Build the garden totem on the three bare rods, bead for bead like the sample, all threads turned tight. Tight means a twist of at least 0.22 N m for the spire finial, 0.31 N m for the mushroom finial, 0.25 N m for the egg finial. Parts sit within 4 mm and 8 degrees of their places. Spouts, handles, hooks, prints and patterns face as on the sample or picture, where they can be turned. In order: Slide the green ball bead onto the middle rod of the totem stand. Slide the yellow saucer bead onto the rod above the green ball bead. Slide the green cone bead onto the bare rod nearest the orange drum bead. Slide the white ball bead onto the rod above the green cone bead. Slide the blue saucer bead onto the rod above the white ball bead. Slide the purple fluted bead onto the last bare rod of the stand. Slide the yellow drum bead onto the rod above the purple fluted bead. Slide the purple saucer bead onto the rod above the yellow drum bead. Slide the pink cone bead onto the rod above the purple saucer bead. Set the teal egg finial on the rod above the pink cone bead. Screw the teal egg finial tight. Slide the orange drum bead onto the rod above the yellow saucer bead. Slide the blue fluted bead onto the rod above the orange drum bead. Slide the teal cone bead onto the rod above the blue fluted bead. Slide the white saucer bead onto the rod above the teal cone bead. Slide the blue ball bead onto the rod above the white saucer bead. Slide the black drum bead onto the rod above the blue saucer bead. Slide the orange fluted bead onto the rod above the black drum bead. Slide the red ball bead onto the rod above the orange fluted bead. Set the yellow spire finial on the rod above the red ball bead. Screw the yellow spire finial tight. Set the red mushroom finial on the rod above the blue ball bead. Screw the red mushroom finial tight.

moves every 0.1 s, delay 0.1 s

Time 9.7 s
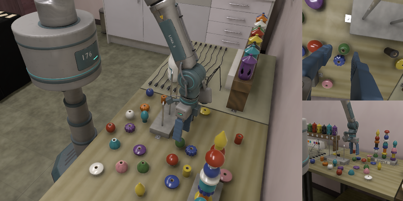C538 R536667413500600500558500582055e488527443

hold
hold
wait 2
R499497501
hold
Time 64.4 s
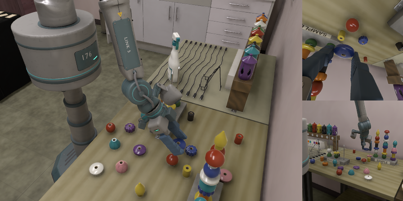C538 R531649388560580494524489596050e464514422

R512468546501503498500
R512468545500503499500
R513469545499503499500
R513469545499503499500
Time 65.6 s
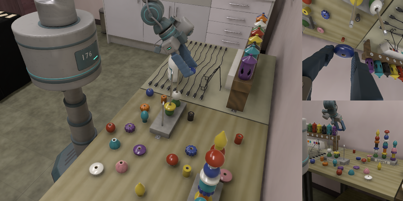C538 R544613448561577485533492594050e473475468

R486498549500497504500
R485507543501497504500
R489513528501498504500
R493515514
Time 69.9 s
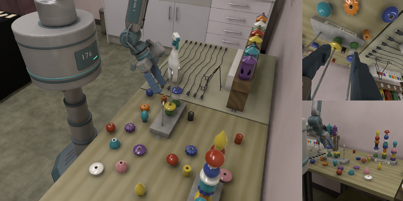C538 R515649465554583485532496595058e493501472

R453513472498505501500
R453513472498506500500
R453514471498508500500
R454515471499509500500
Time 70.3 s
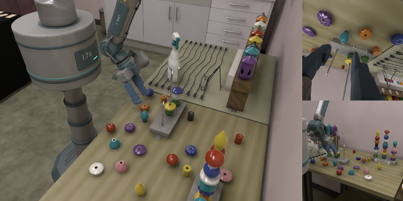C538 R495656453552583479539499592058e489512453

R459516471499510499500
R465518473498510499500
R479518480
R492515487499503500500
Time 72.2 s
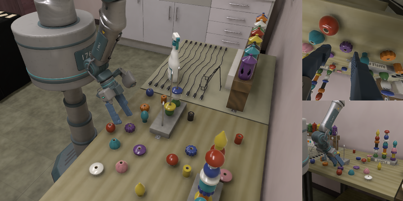C538 R480671436549582470552500585058e477532428

R512523491
R508515492
R503506496
hold
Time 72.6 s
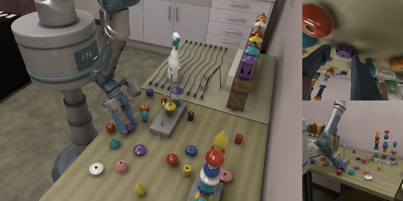C538 R485680432549582470552500585058e478539428

R499499501
R500499501500500500460
R500499501500500500460
R499499501500500500460
hold
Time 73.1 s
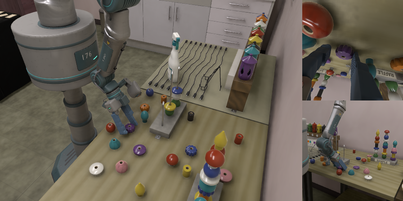C538 R485680432549582470552500585058e477539428

R499499501500500500460
R500499501500500500490
R500499501500500500490
R500499500500500500490
hold
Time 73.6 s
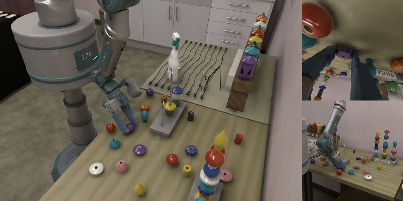C538 R485680432549582470552500585045e477539428

R499499501
hold
hold
hold
R500490501
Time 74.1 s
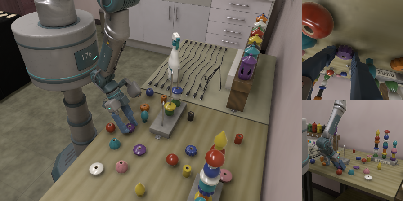C538 R485680432549582470552500585045e477539428

R500479501
R501466501501499500500
R504455501502498500500
R510449501503497500500
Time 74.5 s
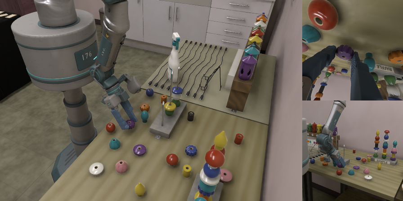C538 R485672432549582471552500585045e477531428

R517448502503495500500
R526451503502492500500
R534455502501490500500
R540461502499488499500
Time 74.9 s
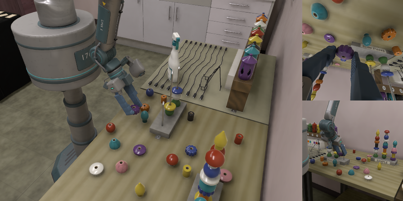C538 R492651433550583478546496589045e473504434

R544466502498488499500
R543473502497489499500
R539480501497491499500
R527492501498494498500
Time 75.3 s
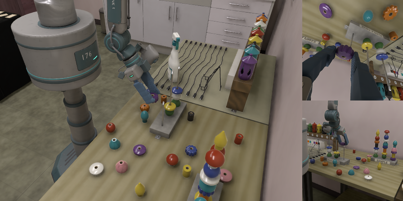C538 R510637433554583484530499595045e471488446

R515503501
R506504500
R501501500
hold
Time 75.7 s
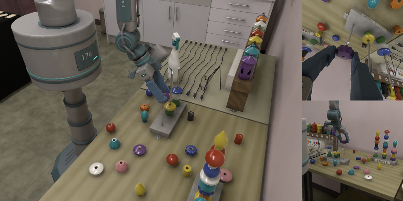C538 R519636433556582486525500597045e473489448

hold
R498501501500498500500
R498503501500497500500
R497506501500497500500
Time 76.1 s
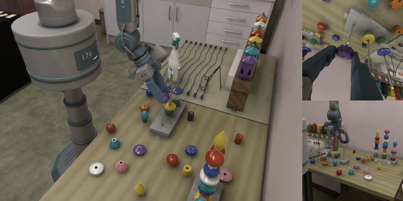C538 R519636433556582487524500597045e473489447

R497510501
R498513501
R500516500
R499524501
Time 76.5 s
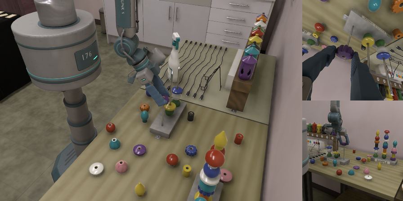C538 R518641433556582488521500598045e475494445

R499532501499500500500
R499540501
R499543501
R499539501
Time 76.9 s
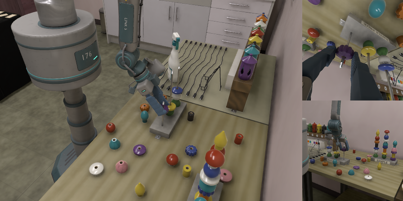C538 R518655433556582488521500598045e480507441

R498533501
R498524501
R498515501500500500510
R499506501500500500508
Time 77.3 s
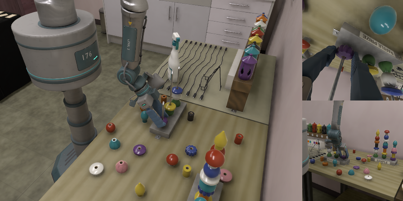C538 R518670433556582488521500598045e484523439

R499501501
hold
hold
hold
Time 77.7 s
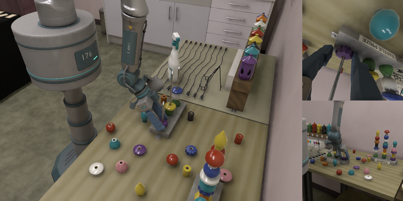C538 R518672433556582488521500598053e484525438

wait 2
R494494503
R487488504
R479481501500501500500
R475477496
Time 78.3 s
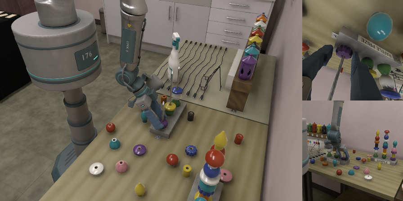C538 R516670434556582488521500598053e483523438

R478479482501504501500
R485485468502508501500
R492489457503511501500
R498490451502511500500
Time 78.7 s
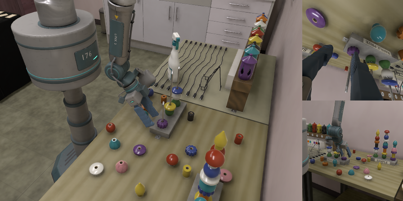C538 R507662426555582485527499596053e475514431

R505490450501510500500
R511489451500508500489
R518489454499506500500
R524491457498505500500
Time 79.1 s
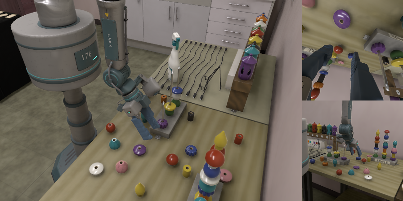C538 R508658404552583480541496591053e467510425

R530497461498504500500
R534503465498503500500
R532513472498502500500
R528520479498502500500
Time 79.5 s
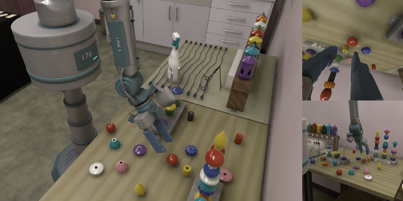C538 R520657386551582475546498589042e467514425

R519520487
R512514494
R505507499
hold
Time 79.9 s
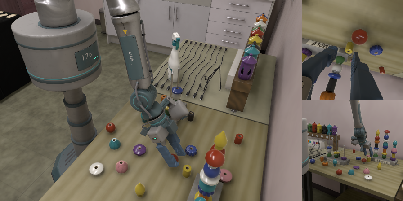C538 R530665379550582473548499588042e471525424

hold
hold
hold
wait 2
R500498502
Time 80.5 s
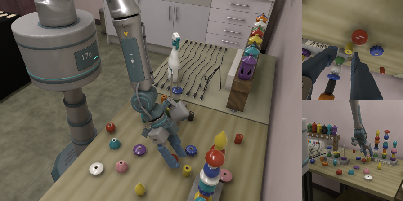C538 R530666379550582473548500588042e471526424

hold
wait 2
R503506500
R508514498
R513522496
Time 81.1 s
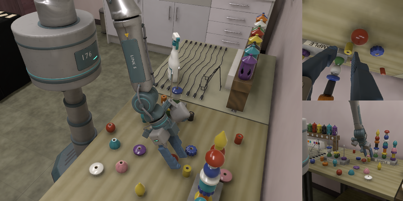C538 R531668379550582473548500588042e472527424

R516524493
R513521493
R508514494
R503506497
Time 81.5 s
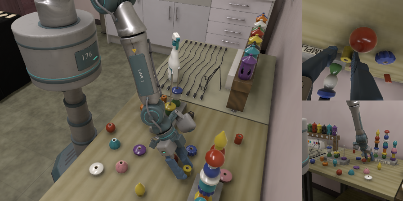C538 R537678375550582473548500588042e474539424

hold
hold
R500499502499500500460
R500499502499500500460
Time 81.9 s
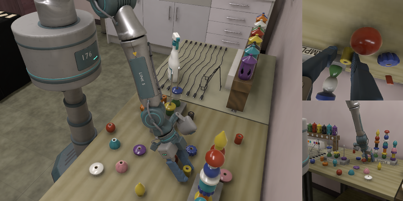C538 R538679375550582473548500588042e474542424

R500498501500500500460
R499498501500500500460
hold
hold
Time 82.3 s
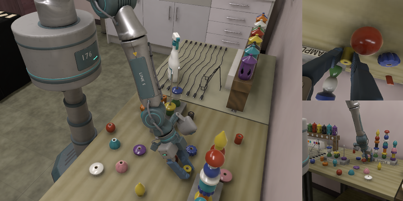C538 R538679374550582473548500588028e474542424

hold
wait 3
R500490502
R500480502
R499467502500499499500
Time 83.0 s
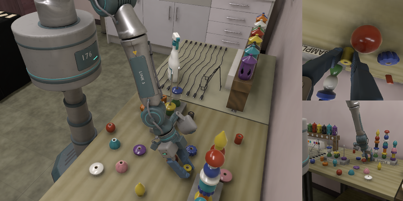C538 R538677374550582472548500588028e474541424

R499458502499499498500
R500450502498499497500
R500447503497499496500
R497446509497498496500
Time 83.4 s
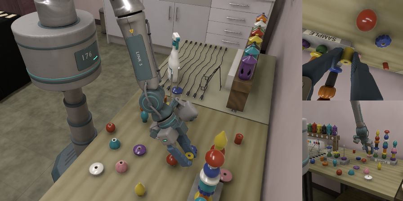C538 R538659375553579471547501588028e472526425

R494449517498497497500
R490456528499496498500
R487465537500496499500
R484476544500495500500
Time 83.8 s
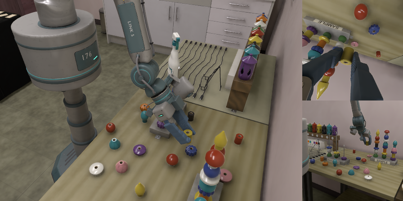C538 R535639383558576471543501590028e469505430

R482484549501494501500
R481490551501494502500
R481493551502494503500
R481495551502494503500
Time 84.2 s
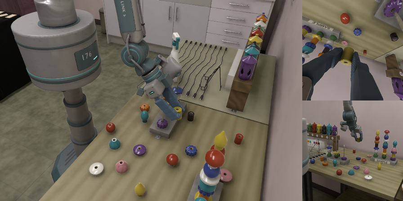C538 R527632404558578477536501593028e468493437

R481496551501494503500
R481500549501494503500
R483504543502494503500
R489509529502496502500
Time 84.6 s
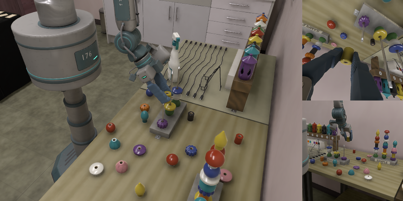C538 R519632425557581483527501596028e469487445

R494511516501498501500
R497508507
R498502503
hold
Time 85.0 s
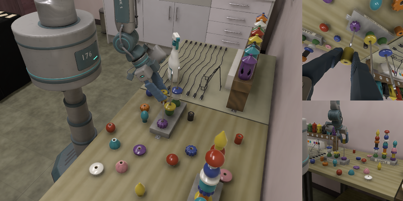C538 R517636431556582486525500597028e472489446

hold
hold
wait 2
R500499500
hold
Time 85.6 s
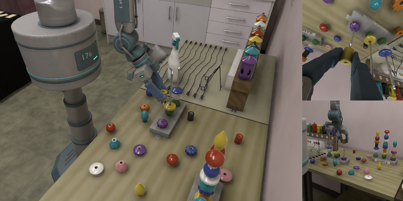C538 R517636431556582486525500597028e472489446

hold
hold
R499504500
R500510500
R500514500
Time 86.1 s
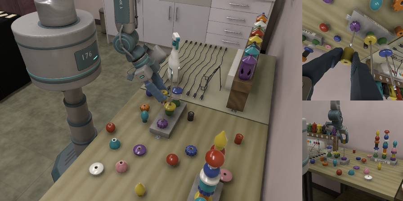C538 R517637431556582486525500597028e472490446

R500517501
R499526501
R499536501
R499542500
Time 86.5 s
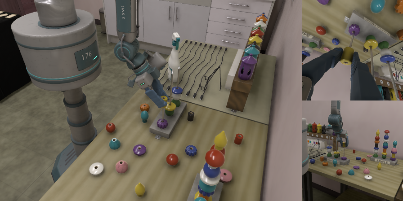C538 R518646431556582486524500597028e476498443

R499541501
R499531501
R499520501500500500510
R499508501500500500508
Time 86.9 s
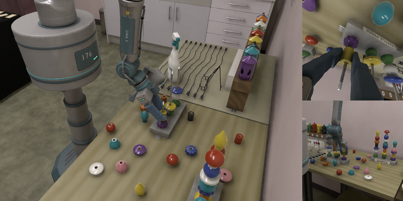C538 R518663431556582486524500597028e482515439

hold
hold
hold
hold
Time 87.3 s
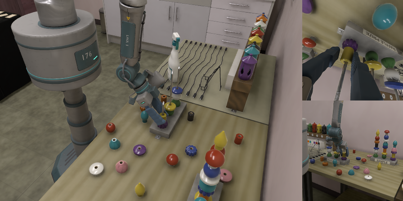C538 R518665431556582486524500597036e482518439

R494494503
R487489504
R476483502
R468481497501500501500
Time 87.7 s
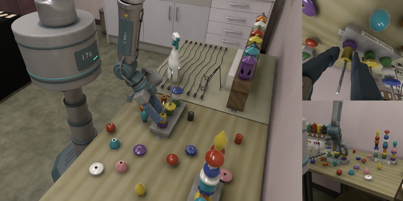C538 R514662432556582486524500597036e481516438

R463487484502501501500
R462497473504501500528
R463504467504500499500
R466507464503498499500
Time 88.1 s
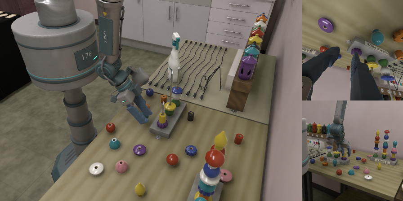C538 R498659423556582489525496597042e469511427

R471511465502498499500
R477514469500498499500
R487514479
R497512488
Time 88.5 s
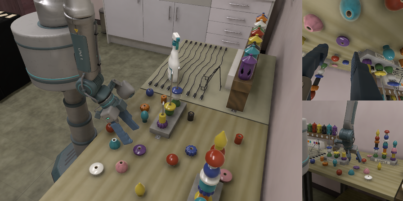C538 R487664409557582492522494597064e451516412

R501507496
hold
hold
hold
hold
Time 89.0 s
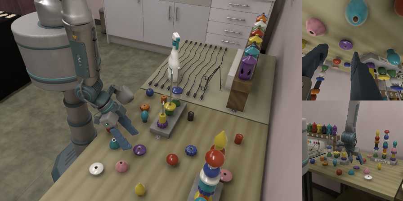C538 R487667406557582492522494597064e449520410

R504506500
R509514499
R514522498
R517526497
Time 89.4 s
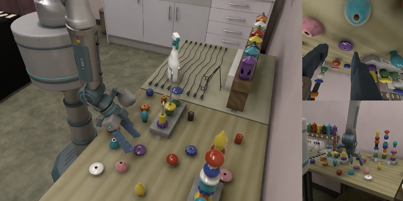C538 R489672406557582492522494597064e451523411

R515522497
R510515497
R504506498
R501501500
